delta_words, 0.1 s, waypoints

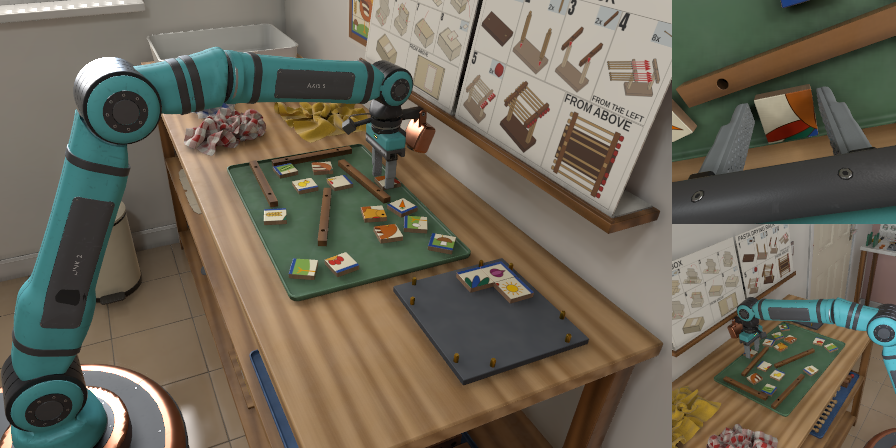R 110 619 1153, 0 100 0, -37 0 93, 56. Camera 646, 0 55 84, 100 0 0

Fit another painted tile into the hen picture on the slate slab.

R down 7 tipaway 0
